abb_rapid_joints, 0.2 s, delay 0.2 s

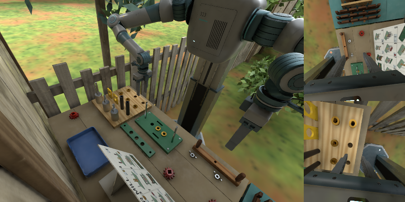R joints 63 55 -111 135 -134 73 0, 334 -253 54, 0 0 -100, -100 0 0, 55. L joints 87 72 -88 129 89 -89 -33, 448 368 295, 0 -1 -100, 100 0 0, 70. Torso joints 874. Base. Camera 869 351 683, -55 -51 -66, -73 68 9
T_ROB_R: MoveAbsJ [62.5,54.8,-110.6,135.1,-133.8,73.4,0.2], vmax, fine, tool0;
T_ROB_R: g_MoveTo 54.8;
T_ROB_L: MoveAbsJ [86.8,71.6,-88.1,129.1,88.7,-89.5,-32.7], vmax, fine, tool0;
T_ROB_L: g_MoveTo 70.2;
Set_torso [874.4];
Set_base [0.0,0.0,0.0];

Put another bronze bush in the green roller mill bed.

T_ROB_R: MoveAbsJ [67.8,69.3,-113.2,129.2,-127.4,63.1,-18.9], vmax, fine, tool0;
T_ROB_L: MoveAbsJ [86.8,71.5,-88.1,129.1,88.6,-89.5,-32.6], vmax, fine, tool0;
Set_base [0.0,0.1,0.0];
